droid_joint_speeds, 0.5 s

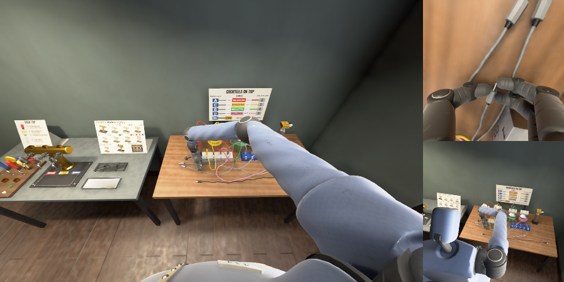R joints 73 1 -114 54 -64 -5 136, 844 45 2, 3 -10 -99, 98 18 1, 7, tips 0 -16 158, 15 14 159, -15 13 160. Torso joints 931. Base. Camera 141 -9 970, 71 -5 -70, -8 -100 0

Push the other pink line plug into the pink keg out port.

[0.02, 0.02, 0.02, 0.05, -0.02, -0.01, 0.02, 1.00, 0.000, -0.004, 0.004, 0.000, 0.003, 0.004, 0.000, 0.003, 0.003, 0.000, 0.000, 0.000, 0.000]
